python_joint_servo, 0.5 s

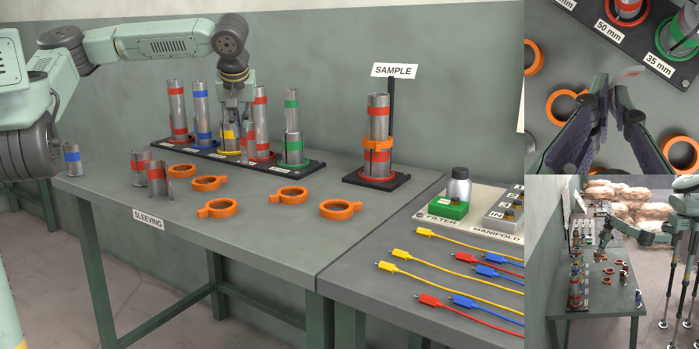R joints -52 107 81 113 98 97 85, 748 14 134, 35 29 -89, 57 -82 -4, 6. Torso joints 617. Base. Camera -59 -757 412, 71 62 -34, 65 -76 -5
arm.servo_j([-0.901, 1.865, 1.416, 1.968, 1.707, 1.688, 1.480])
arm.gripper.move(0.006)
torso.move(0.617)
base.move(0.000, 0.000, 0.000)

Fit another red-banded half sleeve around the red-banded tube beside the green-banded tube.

arm.servo_j([-0.952, 1.822, 1.476, 1.628, 1.767, 1.579, 1.679])
arm.gripper.move(0.000)
